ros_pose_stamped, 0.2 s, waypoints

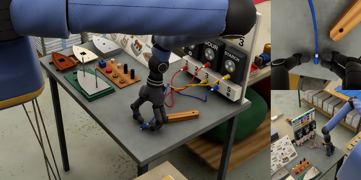R 537 -128 829, -24 -9 -97, 35 -94 0, 28, tips 0 -26 159, 15 24 160, -15 25 160. Camera -26 -1113 1827, 38 72 -59, 89 -46 0
pose: {position: {x: 0.5367, y: -0.1281, z: 0.8294}, orientation: {x: 0.975, y: 0.178, z: -0.127, w: 0.024}}
gripper: {position: 0.0277}
thumb: {thumb_x: 0.0000, thumb_y: -0.0256, thumb_z: 0.1587}
index: {index_x: 0.0152, index_y: 0.0245, index_z: 0.1601}
middle: {middle_x: -0.0152, middle_y: 0.0246, middle_z: 0.1601}

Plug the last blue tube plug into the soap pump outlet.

pose: {position: {x: 0.5356, y: -0.1289, z: 0.8257}, orientation: {x: 0.976, y: 0.178, z: -0.124, w: 0.022}}
gripper: {position: 0.0279}
thumb: {thumb_x: 0.0000, thumb_y: -0.0263, thumb_z: 0.1587}
index: {index_x: 0.0152, index_y: 0.0246, index_z: 0.1601}
middle: {middle_x: -0.0152, middle_y: 0.0247, middle_z: 0.1598}
